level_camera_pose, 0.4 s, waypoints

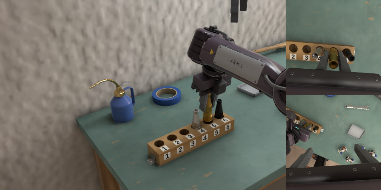R 262 279 939, 0 100 0, 45 0 89, 110. L 146 525 824, -11 98 19, 87 0 50, 24. Camera 630, -5 49 87, 99 10 0
R565570485500600500545500589110 L537631456489598519587500550024

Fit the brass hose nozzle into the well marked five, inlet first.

R566570485500600500545500589110 L537634456490598517587500550018
